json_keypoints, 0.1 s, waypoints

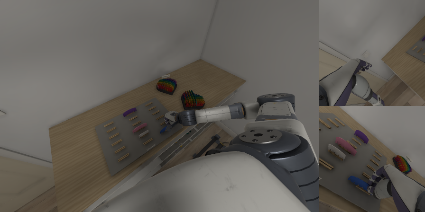R 409 -251 66, 0 1 -100, 99 15 0, 0, tips 16 41 124, 22 53 122, 4 53 124, -10 41 67, -21 38 63. L 357 513 489, 0 0 -100, -100 0 0, 96, tips 15 12 123, 21 -106 124, 4 -106 125, -13 -107 122, -28 -104 102. Base. Head -26 50. Camera 119 -34 688, 57 -28 -77, -44 -90 0
{"right": {"points": [409.4, -252.0, 186.1, 399.3, -252.7, 66.2, 419.1, -249.7, 66.1], "thumb": [15.6, 40.7, 123.6], "index": [21.6, 53.1, 122.2], "middle": [4.4, 53.0, 124.0], "ring": [-10.1, 41.0, 67.1], "little": [-20.9, 37.9, 62.5]}, "left": {"points": [357.3, 512.9, 609.0, 299.3, 512.9, 489.0, 415.3, 512.8, 489.0], "thumb": [15.0, 12.0, 123.1], "index": [21.1, -105.7, 124.2], "middle": [4.0, -106.2, 125.3], "ring": [-12.6, -106.9, 121.5], "little": [-28.2, -104.4, 102.2]}, "base": [0.0, 0.0, 0.000], "head": [-0.460, 0.879]}

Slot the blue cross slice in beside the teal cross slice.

{"right": {"points": [410.1, -252.5, 200.5, 400.5, -254.4, 80.5, 420.2, -251.3, 80.6], "thumb": [16.3, 53.7, 119.6], "index": [20.9, 46.4, 119.2], "middle": [4.7, 45.6, 120.4], "ring": [-10.7, 40.3, 66.7], "little": [-21.3, 37.7, 62.8]}, "head": [-0.447, 0.879]}
